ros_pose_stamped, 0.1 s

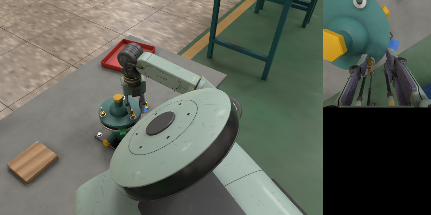R 625 -136 187, -1 0 -100, -21 -98 0, 36. Base. Camera -135 164 1004, 62 -34 -71, -48 -88 0
pose: {position: {x: 0.6252, y: -0.1358, z: 0.1866}, orientation: {x: -0.994, y: 0.108, z: 0.003, w: 0.001}}
gripper: {position: 0.0365}
base: {forward: 0.0000, left: 0.0000, turn_left: 0.000}

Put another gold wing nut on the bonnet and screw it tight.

pose: {position: {x: 0.6187, y: -0.1532, z: 0.1873}, orientation: {x: -0.994, y: 0.109, z: 0.000, w: 0.000}}
gripper: {position: 0.0360}
base: {forward: 0.0000, left: 0.0001, turn_left: 0.000}
